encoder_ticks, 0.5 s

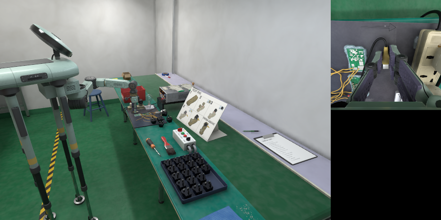R joints -58 95 93 104 86 86 156, 720 54 21, 0 0 -100, 37 93 0, 14. Torso joints 600. Base. Camera -178 -1385 781, 60 68 -41, 75 -66 0
1384,3128,3104,3236,3025,3026,3821,14,600,0,0,2048

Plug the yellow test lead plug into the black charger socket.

1382,3155,3072,3233,2991,3051,3824,0,600,0,0,2048
